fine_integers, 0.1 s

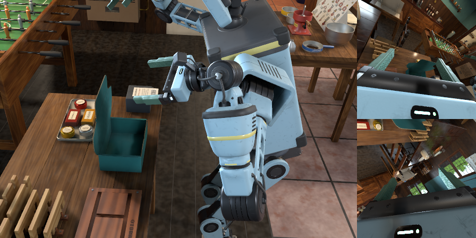R 473 -171 528, 55 65 -53, -54 75 38, 110. L 356 352 517, 87 -38 -31, -26 -90 34, 110. Base. Camera 327 1183 1002, -6 -81 -59, -100 4 4
47326,-17061,52761,-4602,21801,7655,11000,35569,35227,51706,22384,-403,14966,11000,0,0,0

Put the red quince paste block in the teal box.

47087,-16933,52908,-4610,21776,7634,11000,35348,35362,51757,22365,-401,14983,11000,2662,-1144,280
